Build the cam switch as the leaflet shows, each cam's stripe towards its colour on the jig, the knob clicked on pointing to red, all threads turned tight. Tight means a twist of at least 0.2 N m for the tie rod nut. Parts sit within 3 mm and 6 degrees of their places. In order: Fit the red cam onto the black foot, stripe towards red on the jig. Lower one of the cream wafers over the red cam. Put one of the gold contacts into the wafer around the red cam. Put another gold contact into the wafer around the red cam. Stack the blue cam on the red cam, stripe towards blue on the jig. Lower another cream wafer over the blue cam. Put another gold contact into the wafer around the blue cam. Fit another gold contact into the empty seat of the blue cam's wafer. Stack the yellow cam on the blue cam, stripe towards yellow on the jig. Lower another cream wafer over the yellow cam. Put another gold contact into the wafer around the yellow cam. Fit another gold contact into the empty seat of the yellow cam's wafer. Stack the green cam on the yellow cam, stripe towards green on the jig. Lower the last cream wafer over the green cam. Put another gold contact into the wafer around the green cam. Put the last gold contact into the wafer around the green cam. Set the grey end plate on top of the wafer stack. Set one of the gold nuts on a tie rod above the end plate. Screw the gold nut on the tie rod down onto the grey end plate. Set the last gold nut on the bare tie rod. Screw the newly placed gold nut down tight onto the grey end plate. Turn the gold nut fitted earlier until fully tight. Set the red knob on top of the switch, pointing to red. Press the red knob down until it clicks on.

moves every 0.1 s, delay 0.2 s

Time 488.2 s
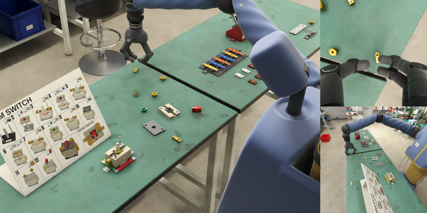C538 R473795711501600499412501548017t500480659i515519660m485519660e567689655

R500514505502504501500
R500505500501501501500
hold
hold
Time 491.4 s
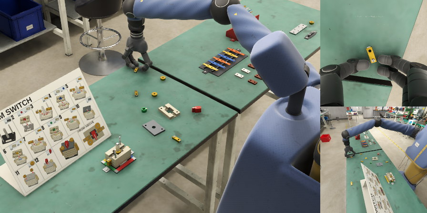C538 R472809717500600500419500559015t500480658i515519660m485518660e563702657

Rt500503500i500495500m500495500
Rt500503500i500499500m500495500
Rt500498500i500501500m500495500
Rt500500499i500499499m500500499
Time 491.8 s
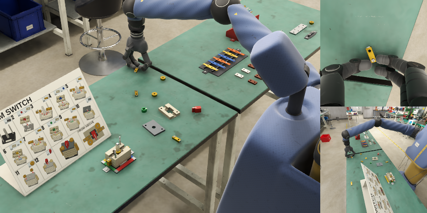C538 R472808717500600500419500559005t500485659i515514660m485512660e564702657

Rt500502498i500496498m500499499
Rt500506497i500494498m500498498
Rt500507497i500494498m500496498
R500494498t500506497
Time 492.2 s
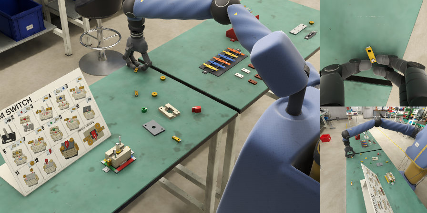C538 R472809717500600500419500559004t500485658i515513660m485510659e564702657

R500487498t500506497i500492497
R500475494500497500500t500506497m500498500
R499462487500494500500
R497453474500489500500
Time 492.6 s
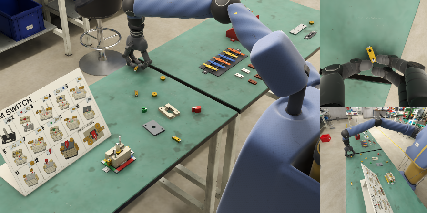C538 R472805717500600500419500559002t500486658i515514661m485506658e564700657

R495450460500484500500e508465492
R494458449501480500500t500507497i500490496e510465492
R493468442501476500500e510470493
R493481439500474500500e508479495
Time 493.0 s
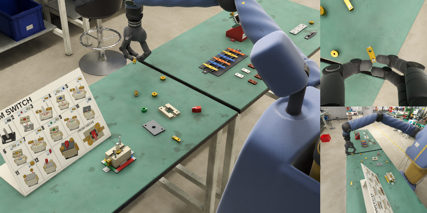C538 R470786704499600501409499542001t500486659i515514661m485505658e569687655

R492491438500473500500e505484495
R492498438500472500500e502488495
R492499438501470500500e499489494
R492499438501469500500e497489493
